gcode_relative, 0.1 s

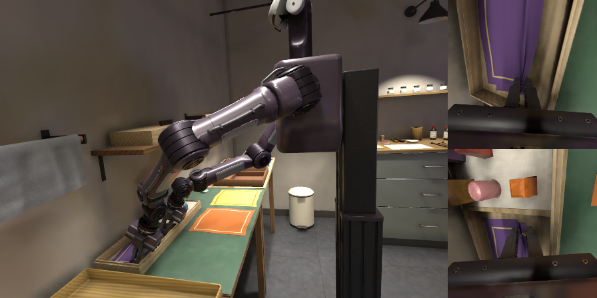R 619 -2 28, 47 1 -88, -88 0 -47, 14. L 618 199 28, 47 -1 -88, -88 0 -47, 7. Base. Camera 80 884 519, 27 -95 -17, -96 -26 -7

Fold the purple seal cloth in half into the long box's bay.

T1 G91 G1 X0.0 Y0.0 Z0.0 A0.0 B0.0 C0.0 S16.3
T2 G91 G1 X0.0 Y0.0 Z0.0 A0.0 B0.0 C0.0 S16.3
